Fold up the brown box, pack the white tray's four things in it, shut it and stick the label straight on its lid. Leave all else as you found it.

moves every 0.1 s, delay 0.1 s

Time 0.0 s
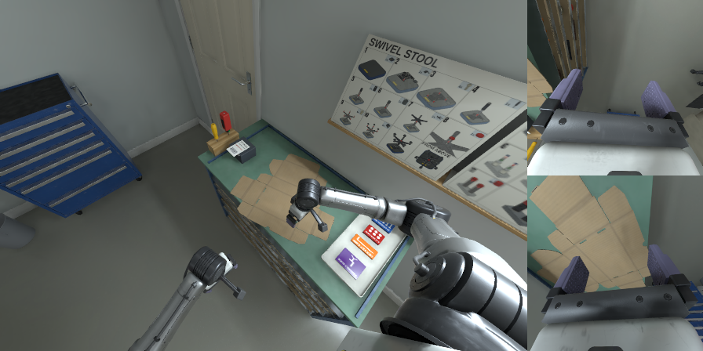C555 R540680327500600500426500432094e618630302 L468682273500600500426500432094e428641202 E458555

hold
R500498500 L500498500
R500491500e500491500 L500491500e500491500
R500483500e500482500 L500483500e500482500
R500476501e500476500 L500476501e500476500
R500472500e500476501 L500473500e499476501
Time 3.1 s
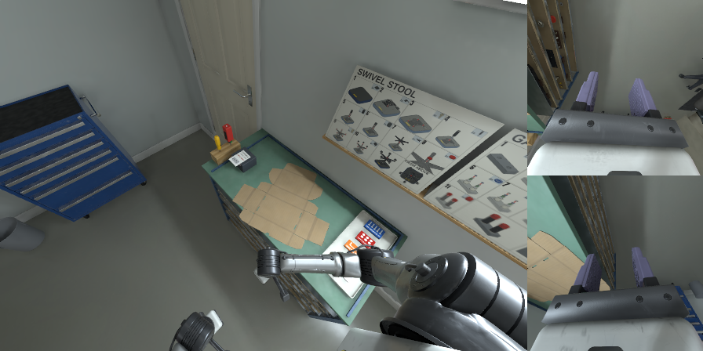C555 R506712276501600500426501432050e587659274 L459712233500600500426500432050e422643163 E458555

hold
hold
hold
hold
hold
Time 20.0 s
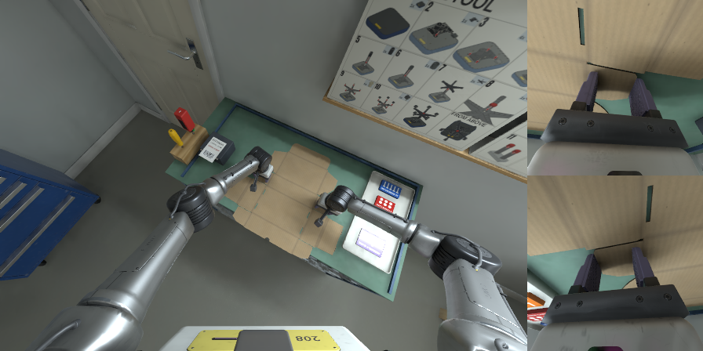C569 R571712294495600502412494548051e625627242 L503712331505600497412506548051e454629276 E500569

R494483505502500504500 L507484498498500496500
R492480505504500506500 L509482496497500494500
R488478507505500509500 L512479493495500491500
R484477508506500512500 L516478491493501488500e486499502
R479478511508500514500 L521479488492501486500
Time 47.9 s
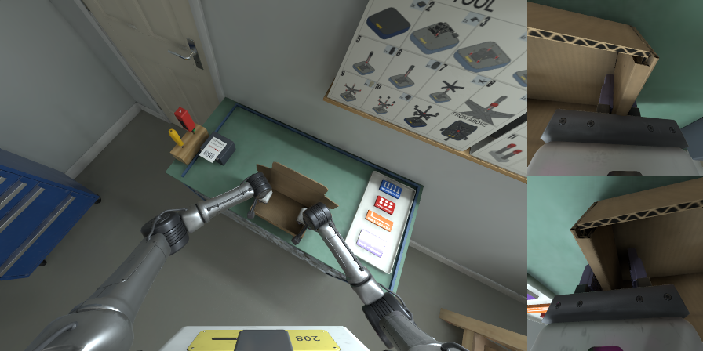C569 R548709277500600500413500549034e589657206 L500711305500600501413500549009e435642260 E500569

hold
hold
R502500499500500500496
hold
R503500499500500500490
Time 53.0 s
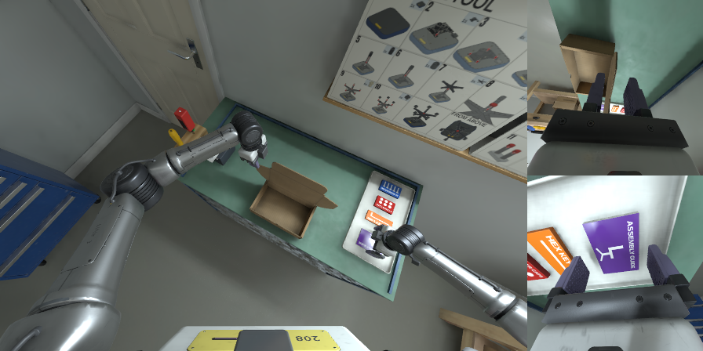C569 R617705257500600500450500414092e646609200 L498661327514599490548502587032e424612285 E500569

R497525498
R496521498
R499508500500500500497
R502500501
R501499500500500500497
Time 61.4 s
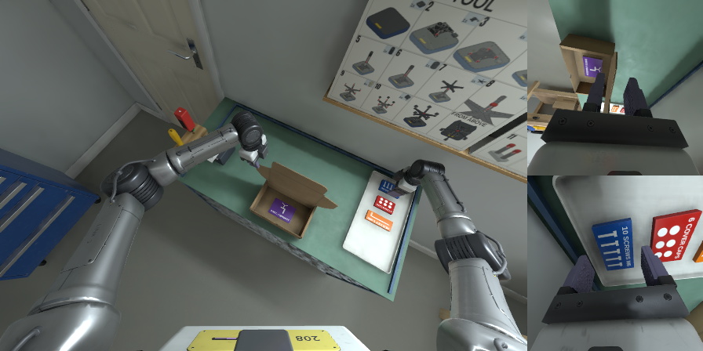C569 R651704316500600500450500413074e626624245 L499661327514599490548502588032e425612285 E500569

R499515499500501500497
R499528498500502500500
R497524498
hold
R497509495497500501497
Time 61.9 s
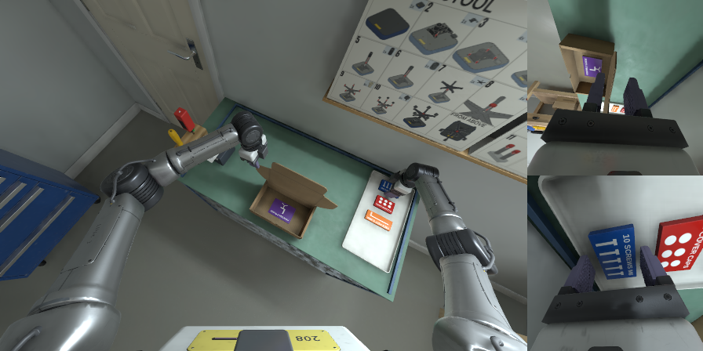C569 R651710316502600502448503414071e623626248 L499661327514599490548502588032e424613285 E500569

R497509495
R496509494497500501497
hold
R495509493497500502497
hold
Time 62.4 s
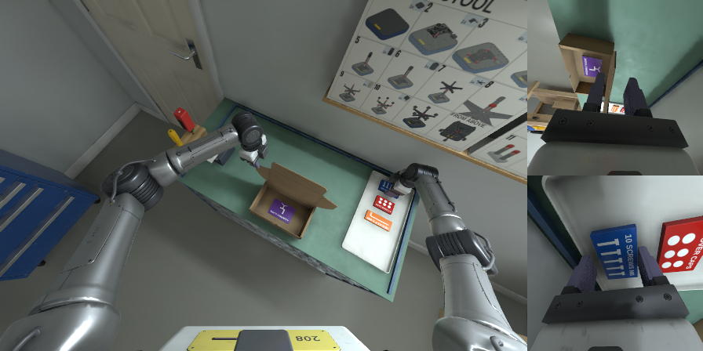C569 R651709317502600503448504414063e623626248 L499661327514599490548502588032e424613285 E500569

R495509493496500502497
hold
R495509493496500502497
hold
R495509492497500502497
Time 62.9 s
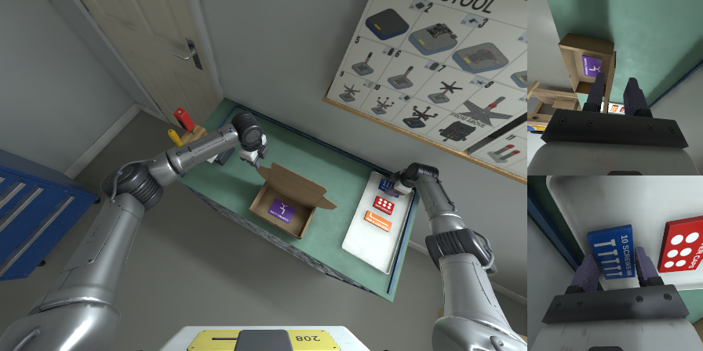C569 R651709317502600503448503414058e622626248 L499660327514599490548502588032e424613285 E500569

hold
R495509492496500501497
hold
R495509492496500502497
hold
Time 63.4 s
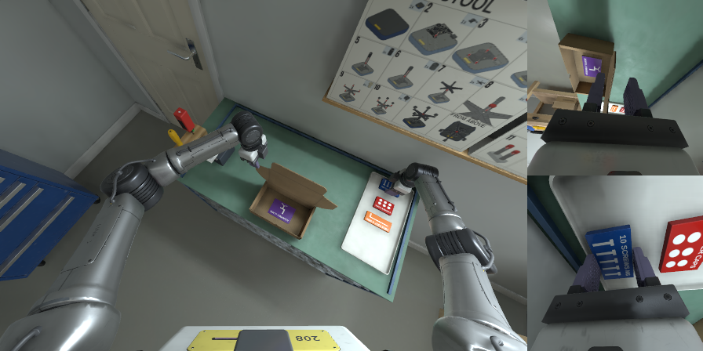C569 R651709317502600503448503414050e623626248 L499660327514599490548502588032e424613285 E500569

R495509492497500502497
hold
R495509492497500501497
hold
hold
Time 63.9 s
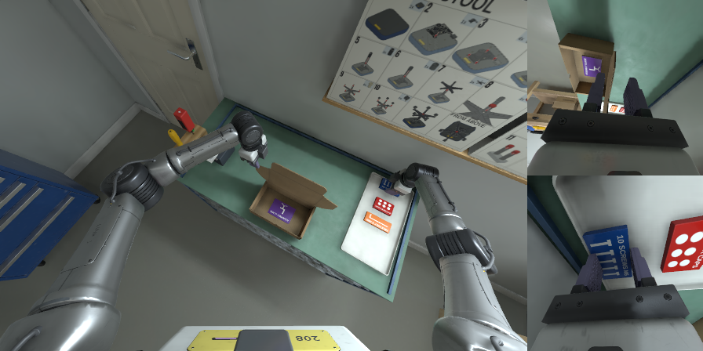C569 R651709317502600503448504414046e623626248 L499660327514599490548502588032e424613285 E500569

hold
R495509492496500502497
hold
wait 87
R495508493
R495507493
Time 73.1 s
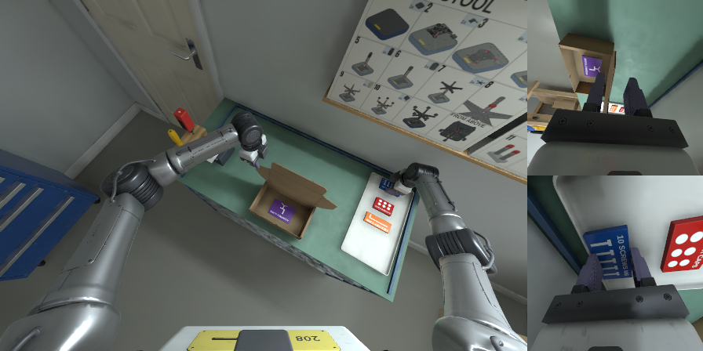C569 R651709317502600502449503414046e623626248 L499660327514599490548502588032e424613285 E500569

R495505493
R495504492
R493505489
R493505488
R492505487
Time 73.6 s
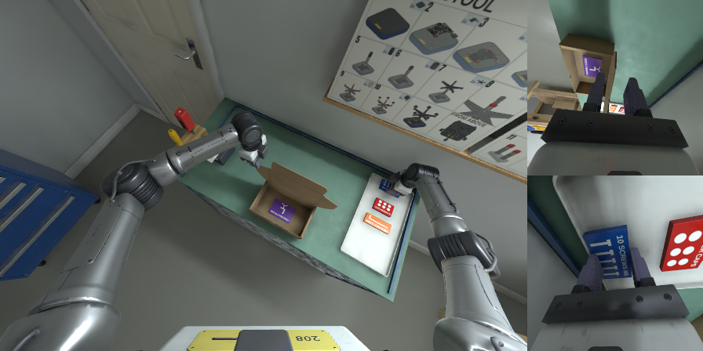C569 R650709315501600501448502414045e624626245 L499660327514599490548502588032e424612285 E500569

R492503487498500501503
R494498489
R497493494498500501512
R501489502
R503490504500500500512
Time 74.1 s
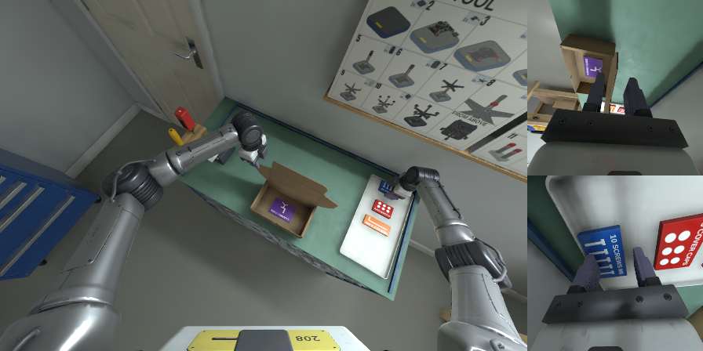C569 R648707312501600500448500414056e628625241 L499660326514599490548502588032e424612285 E500569

R501493503
R501495501
R501497502
hold
hold
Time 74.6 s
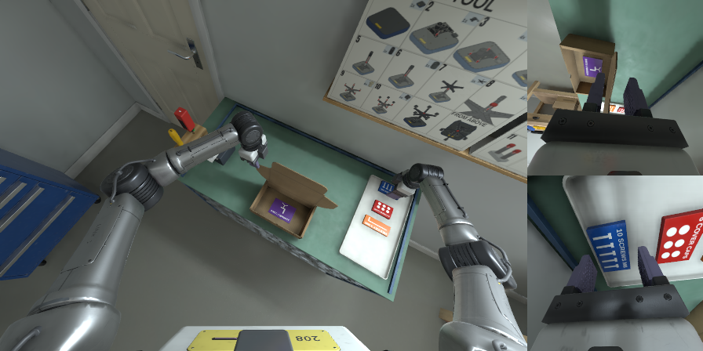C569 R649704313501600500448500414066e628624241 L499660327514599490548502588032e424612285 E500569

hold
R500500500
R500500500500502500507
R500500500500513500500
R500501500500526500513
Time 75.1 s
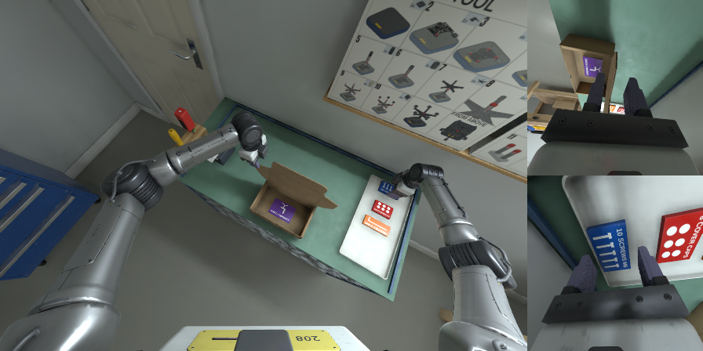C569 R649704313501600500442500418066e628625241 L499660326514599490548502588032e424612285 E500569

R500501501500534500500
R500501501500535500516
R500501501500534500500
R500501501500534500506
R500501501500535500500
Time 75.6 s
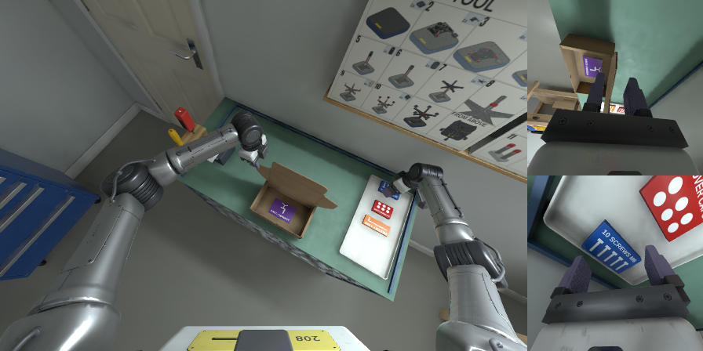C569 R649705313500600500406500466091e626627242 L499661326514599490548502588032e424612285 E500569

R500501501500535500503
R500500500500534500500
R500501500500534500500
R500501501500534500500
R500502501500533500500
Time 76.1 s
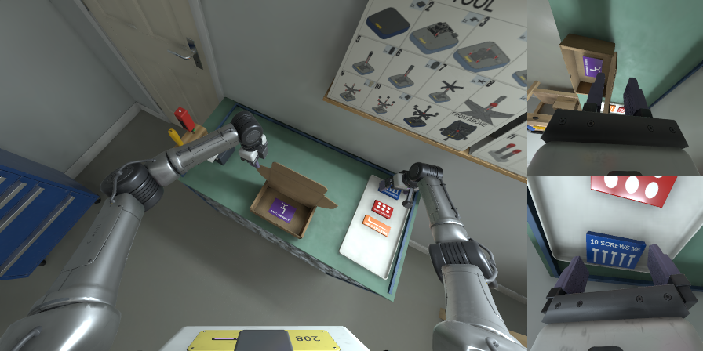C569 R649705313500600500404500527094e624629242 L499661326514599490548502588032e424612285 E500569

R500506501500525500500
R500511500500515500500
R499509500500507500500
hold
hold
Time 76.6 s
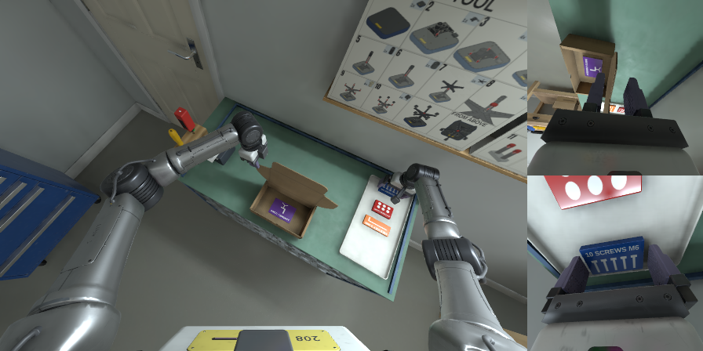C569 R649708314500600499414500551094e621630244 L499661326514599490548502588032e425612285 E500569

hold
hold
R501500500
R503500499
R502501499
R501503499
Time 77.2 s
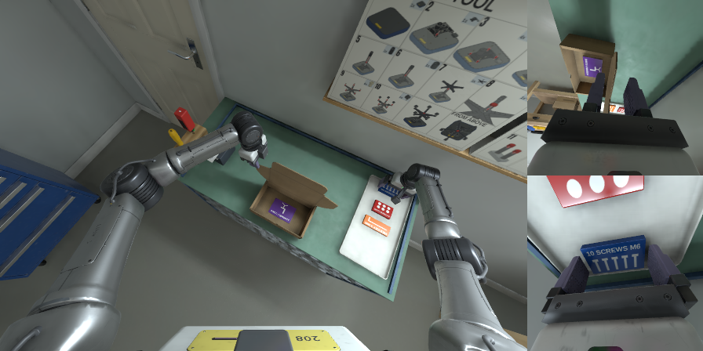C569 R650708313500600500414500551094e621630244 L499661326514599490548502588032e424612285 E500569

R500505500
R500505501
R500505501
R500506500
hold
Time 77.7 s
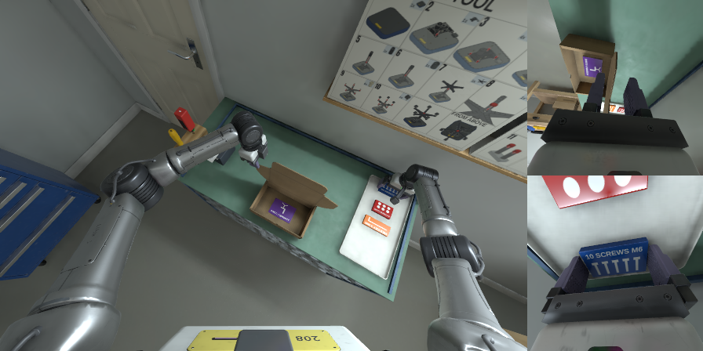C569 R650711313500600499414500551094e620630246 L499661326514599490548502588032e425612285 E500569

hold
hold
hold
R500500499500500500497
hold
R500500500
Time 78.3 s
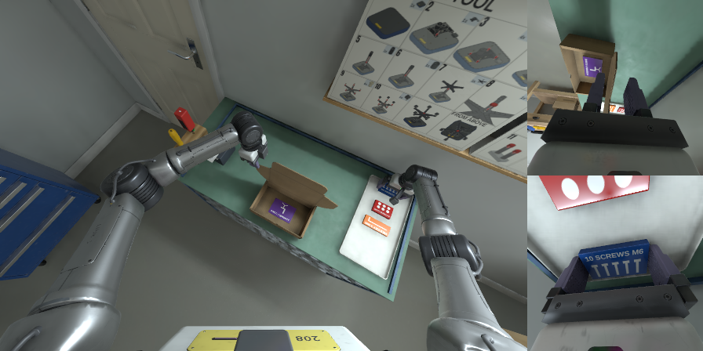C569 R650711313500600500414500551091e620630246 L499661326514599490548502588032e425612285 E500569

R500500500500500500497
hold
R500500500
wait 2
R494484494500500500497
R487468487
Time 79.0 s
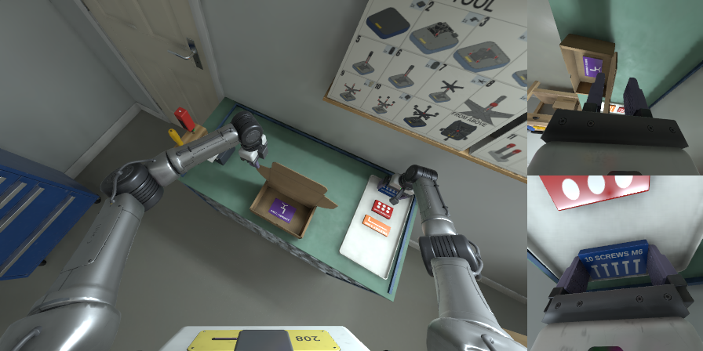C569 R649711313500600499414500551089e621630243 L499661326514599490548502588032e425612285 E500569

R478465476
R468473469
R459481465
R456486464
R455489465
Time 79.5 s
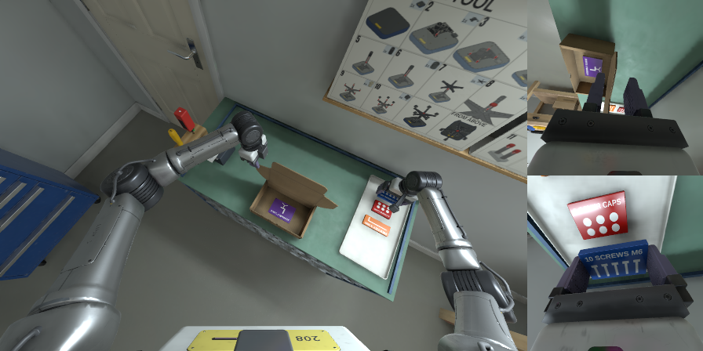C569 R635697300500600500414500551089e631631219 L498661326514599490548502588032e425612285 E500569

R455491466
R454493466500499500500
R453495466
R452496468
R451496470499499501500e495505482
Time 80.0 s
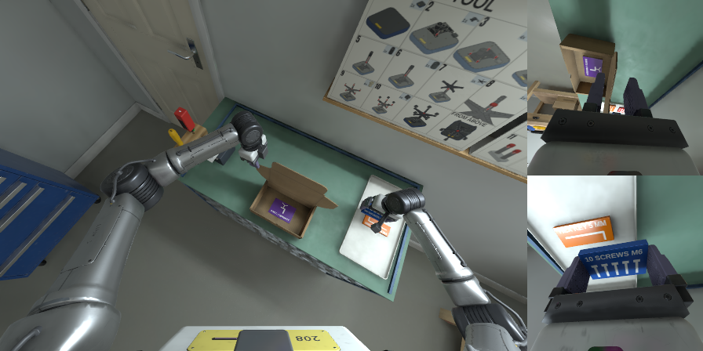C569 R611693282501600500414501550089e630632203 L499661326514599490548502588032e425612285 E500569

R450496472
R450497473
R449498476
R447499479500499500500
R446499487
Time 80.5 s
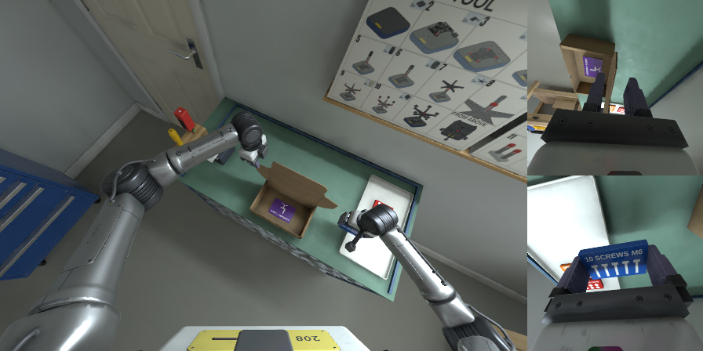C569 R585691269500600499413500549089e623638197 L499660326514599490548502588032e425612285 E500569

R445499496
R446499508
R448500520
R450500526
R451500528
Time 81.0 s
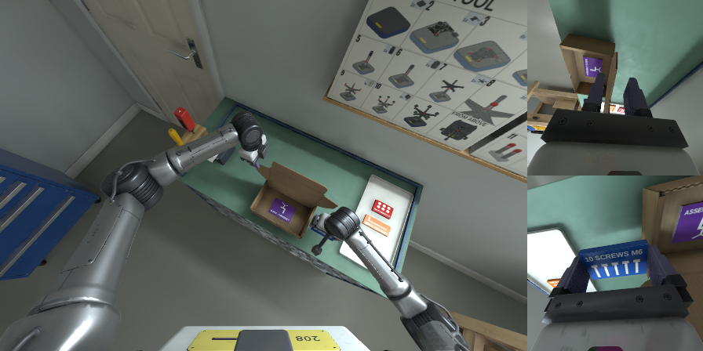C569 R558691271501600500413501549089e604651208 L499660326514599490548502588032e425612285 E500569

R451500528
R451500528
R451502528
R453507527
R464522521
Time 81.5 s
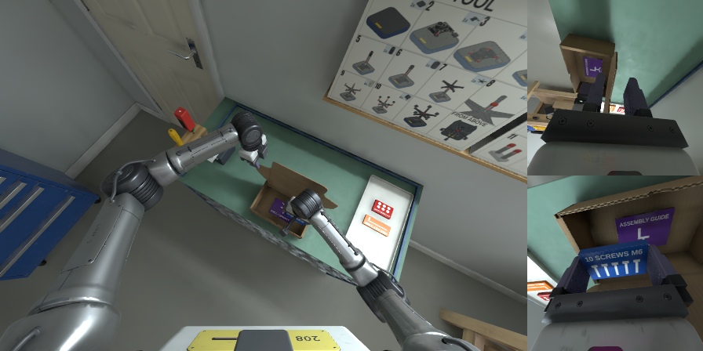C569 R532692286500600499413501549089e581657225 L499660326514599490548502588032e425612285 E500569

R480539514
R494543506e493500503
R500535501
R501521500
hold
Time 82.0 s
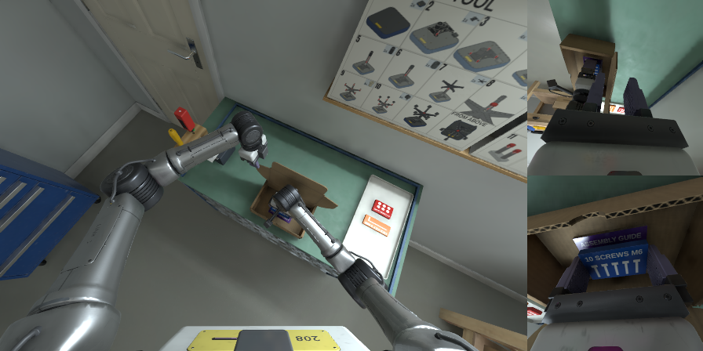C569 R524709291501600499413501549089e575657227 L499660326514599490548502588032e424612285 E500569

hold
hold
R501501500500500500505
hold
hold
hold
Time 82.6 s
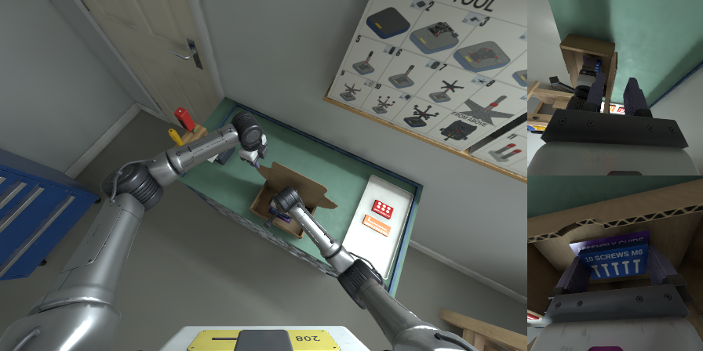C569 R524710291500600499413500549094e575657227 L499661326514599490548502588032e425612285 E500569

hold
hold
R500493499
R500472499
R504456497
R517456490
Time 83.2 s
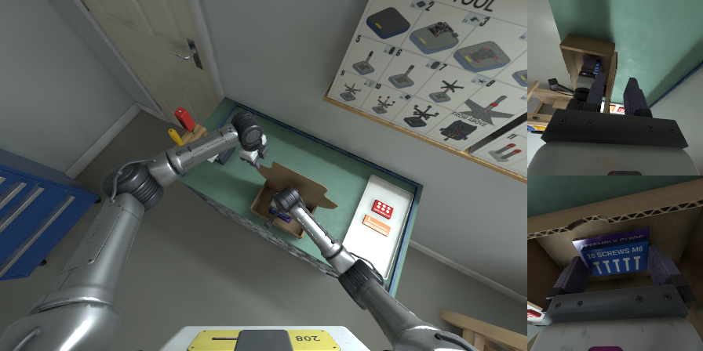C569 R525702290500600500413500549094e577657227 L499660326514599490548502588032e424612285 E500569

R532469481
R544484475
R549495472
R551500472e547488467
R551500472
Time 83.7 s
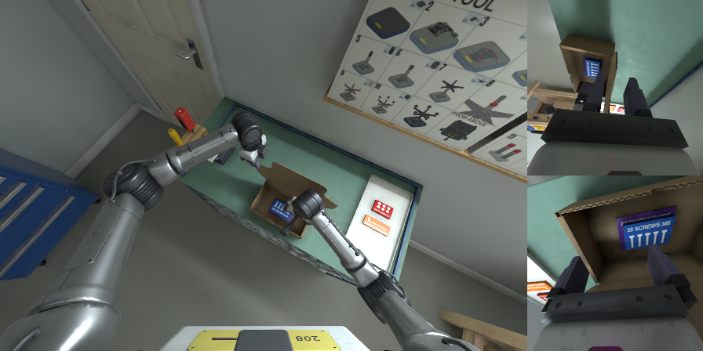C569 R543691280500600500413500549094e596654214 L499660326514599490548502588032e424612285 E500569

R551500472
R550501473500497500500
R552501477500489500500
R554500484500480500500
R556500495500473500500
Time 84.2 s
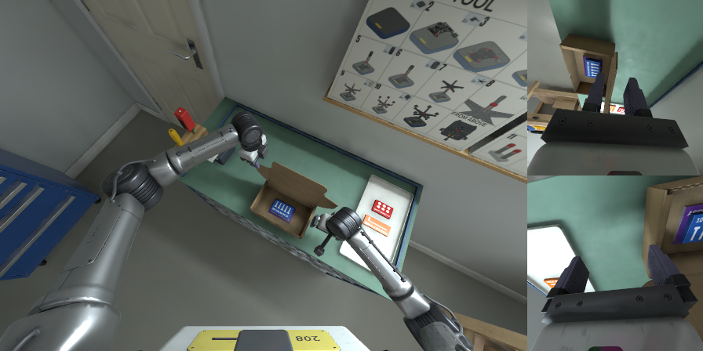C569 R570692267500600500408500539094e620641200 L498661326514599490548502588032e425612285 E500569

R556501504500470500497
R555501513500469500500
R555502517500468500500
R554503521500468500497
R552504523500468500500
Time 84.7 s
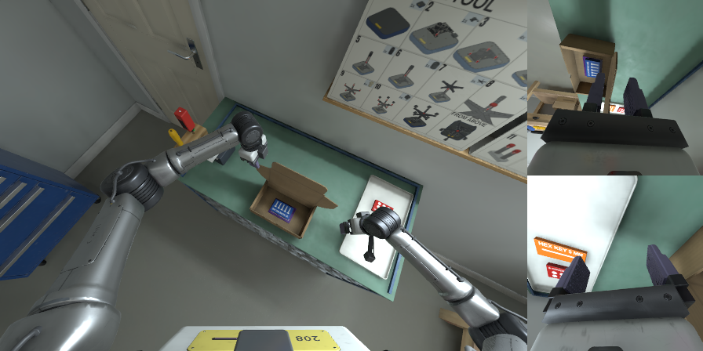C569 R599692271500600500401500486088e640621205 L499661326514599490548502588032e424612285 E500569

R551505525500468499497
R550506526500468499500
R549509527500468500497
R546514528500468500500
R542522526500468500497
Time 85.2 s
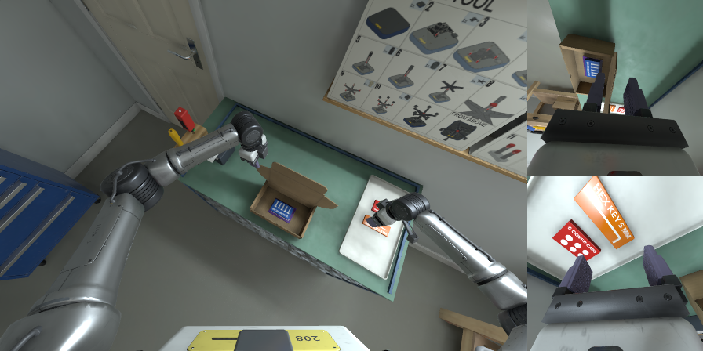C569 R625696284500600500424500435082e643614215 L499661326514599490548502588032e424612285 E500569

R533525521500472500500
R517518511500483500497
R505507504
R500501500501499499497
hold
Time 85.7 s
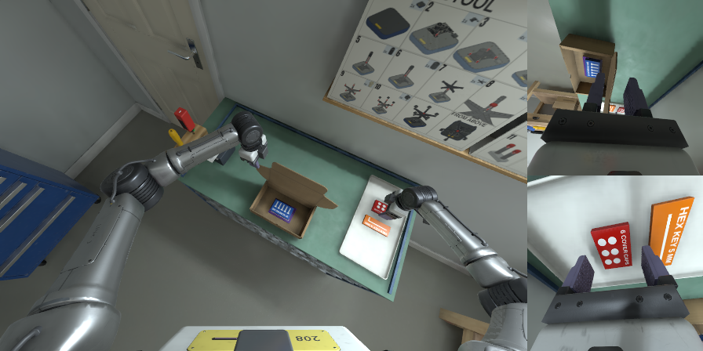C569 R636704292500600499449499414073e640618220 L499661326514599490548502588032e425612285 E500569

hold
R500516499500500500497
R501528499500499500500
R499524499500499500497
hold
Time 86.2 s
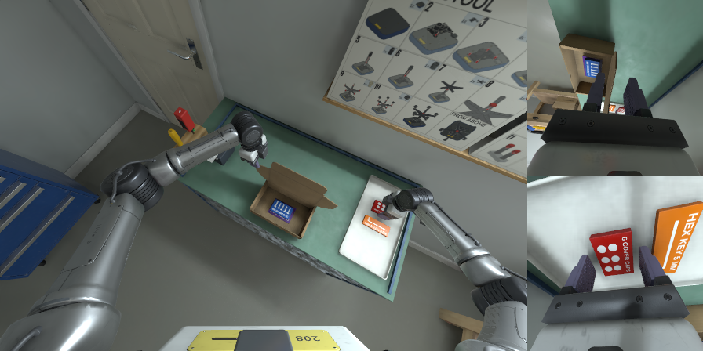C569 R636711291500600500450500414067e637622222 L499661326514599490548502588032e425612285 E500569

R501500501500500500497
hold
R500500500500500500497
hold
R500500500500500500497
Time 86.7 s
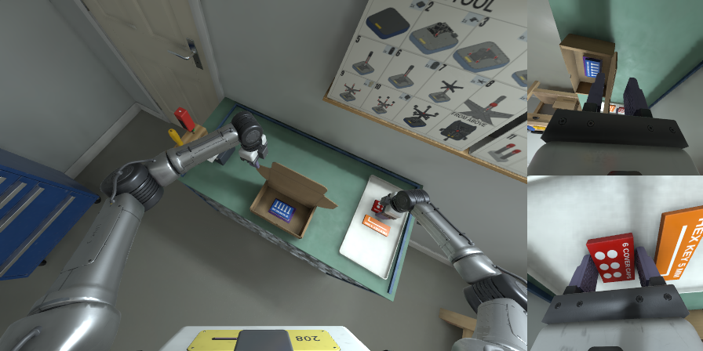C569 R636712291500600500450500414061e637623222 L499661326514599490548502588032e425612285 E500569

hold
R500500500500500500497
hold
R500500500500500500497
hold
hold
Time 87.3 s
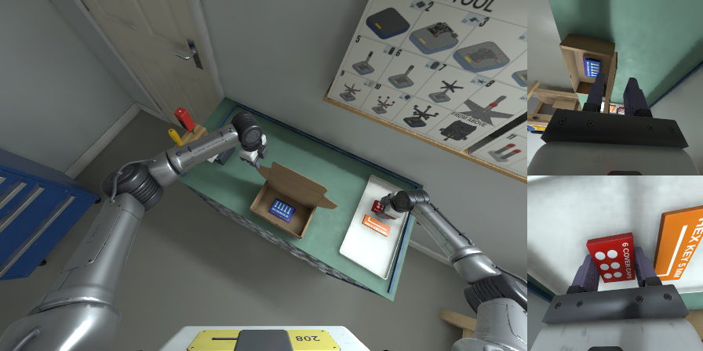C569 R636712291500600500450500414054e637623222 L499661326514599490548502588032e425612285 E500569

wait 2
R494480496
R487461491
R476459483
R463471477
R453482472
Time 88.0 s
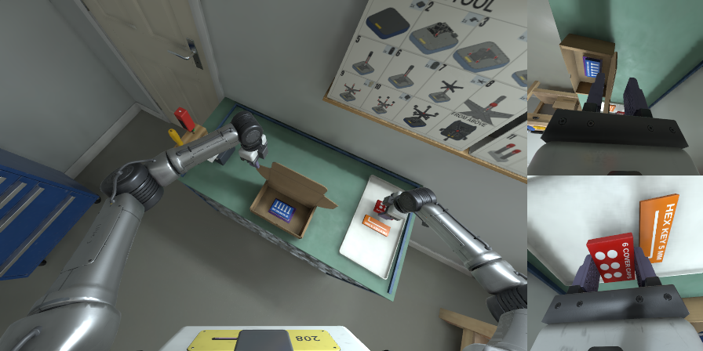C569 R629699287501600500450501414054e644613215 L499661327514599490548502588032e424612285 E500569

R450487472
R450490473499499500500
R449492475
R448494477
R447496479
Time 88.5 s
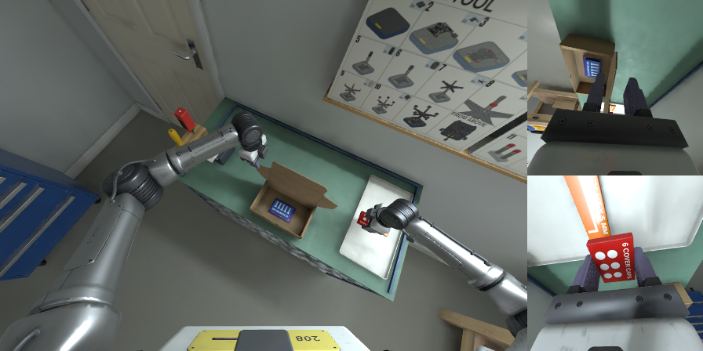C569 R604692273501600500450500413054e644614210 L499661326514599490548502588032e425612285 E500569

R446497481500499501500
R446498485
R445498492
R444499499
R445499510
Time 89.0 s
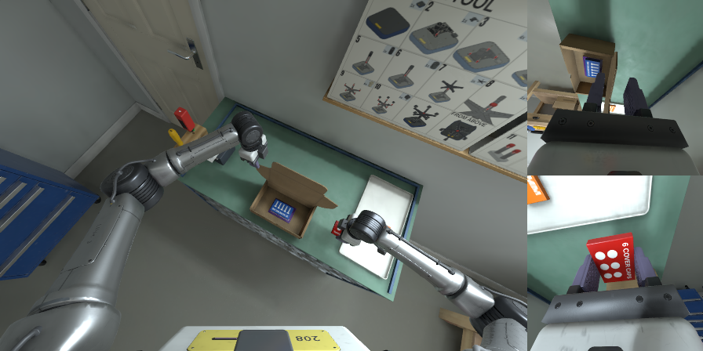C569 R576691266500600500451500413054e632630212 L499661326514599490548502588032e425612285 E500569

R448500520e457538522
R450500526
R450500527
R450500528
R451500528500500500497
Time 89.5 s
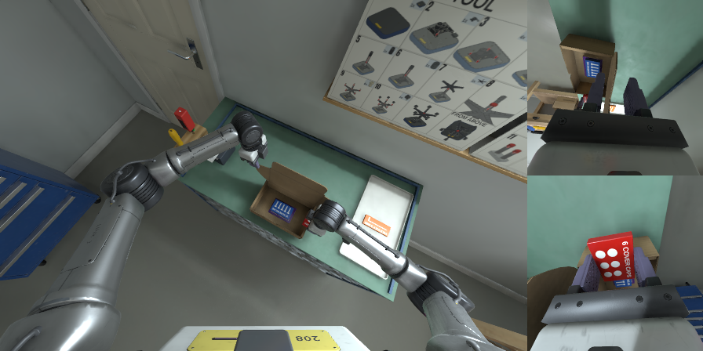C569 R549691277500600500451500413052e609646226 L499661326514599490548502588032e425612285 E500569

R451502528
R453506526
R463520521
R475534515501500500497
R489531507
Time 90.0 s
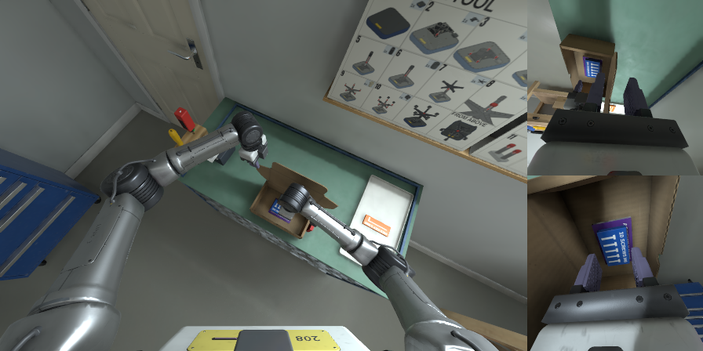C569 R526697289501600499451500413046e588651238 L498661327514599490548502588032e425612285 E500569

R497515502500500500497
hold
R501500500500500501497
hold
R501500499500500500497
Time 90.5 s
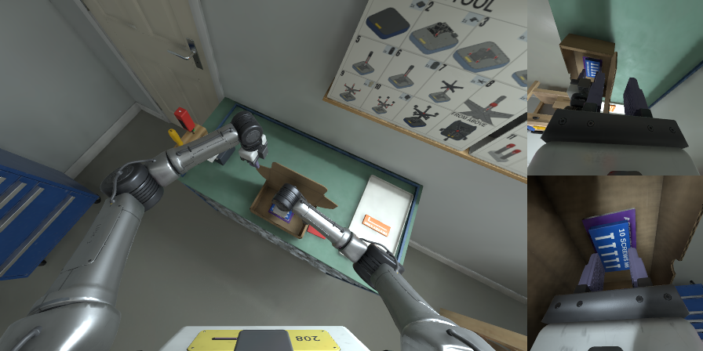C569 R524703291500600500451500413040e586652238 L499661326514599490548502588032e425612285 E500569

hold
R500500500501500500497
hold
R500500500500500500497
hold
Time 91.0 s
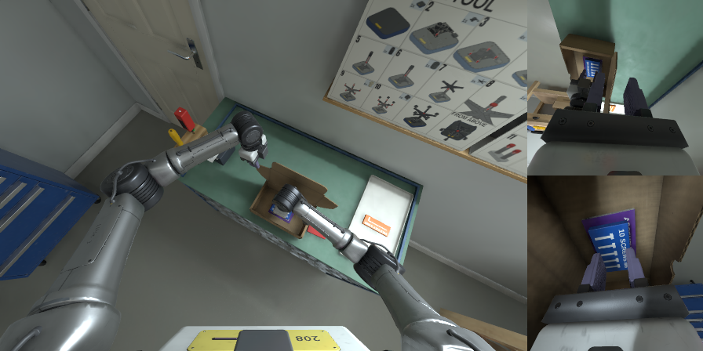C569 R524702290500600500451500413031e587652238 L499661326514599490548502588032e425612285 E500569

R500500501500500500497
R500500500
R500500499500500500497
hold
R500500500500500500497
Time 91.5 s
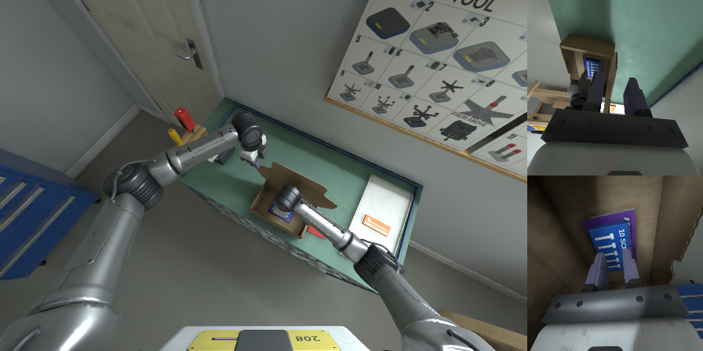C569 R524702290500600500451500413025e587652238 L499661326514599490548502588032e424612285 E500569

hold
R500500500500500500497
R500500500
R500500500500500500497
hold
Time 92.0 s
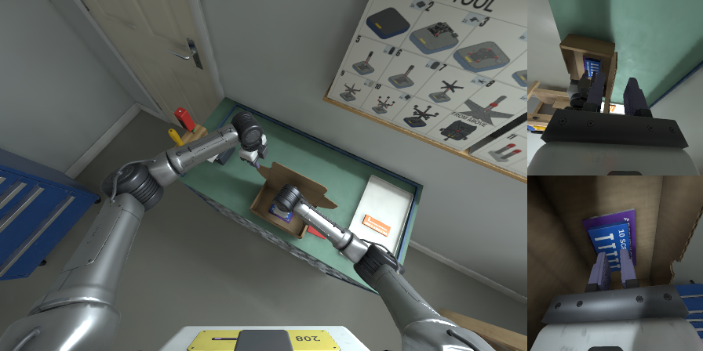C569 R524702290500600500451500413016e587652238 L499661326514599490548502588032e424612285 E500569

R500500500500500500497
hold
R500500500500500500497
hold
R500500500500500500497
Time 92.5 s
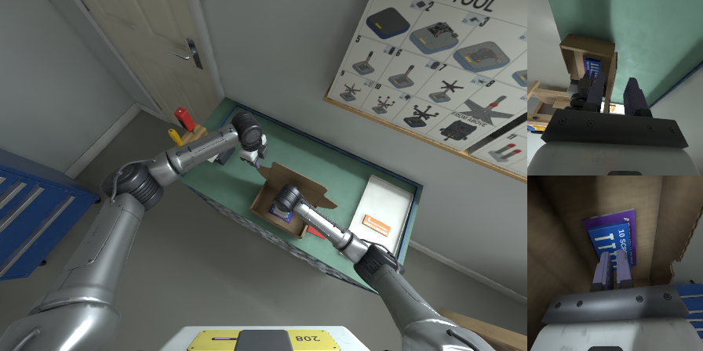C569 R524702290500600500451500413009e587652238 L499661326514599490548502588032e425612285 E500569

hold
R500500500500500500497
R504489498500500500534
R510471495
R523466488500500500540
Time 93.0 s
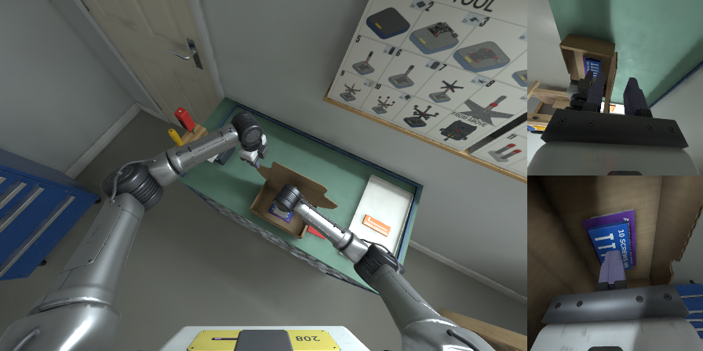C569 R525699290500600500451500413000e589651237 L498661326514599490548502588032e425612285 E500569

R538478479500500500540
R550492473499500500540
R553499471499500500540
R552502473500500500540
R551506474500498500540
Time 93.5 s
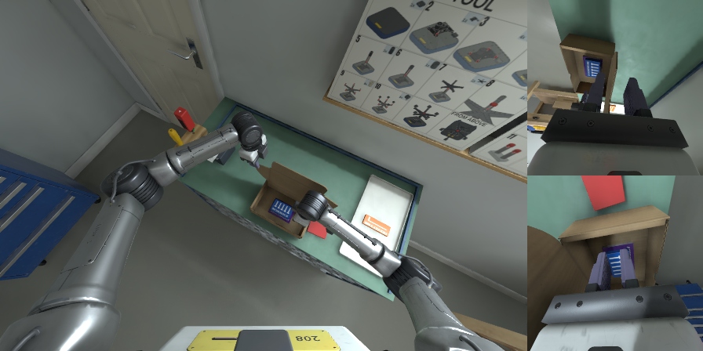C569 R547691279500600500451500413027e612645224 L499661326514599490548502588032e424612285 E500569

R542518478500496500540
R528537485500494500532
R513539492500494500500
R503522497
hold
